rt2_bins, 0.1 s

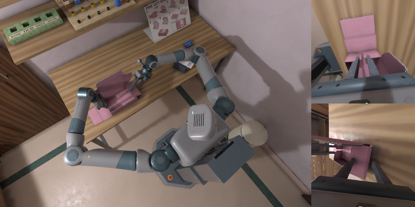R 598 54 70, 3 61 -79, -4 -79 -61, 70. L 613 298 71, -1 -21 -98, 100 -6 1, 28. Base. Camera 41 302 1205, 30 -24 -92, -61 -79 1

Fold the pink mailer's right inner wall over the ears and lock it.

0 128 128 128 128 128 128 115 128 128 128 128 128 128 196 128 128 128
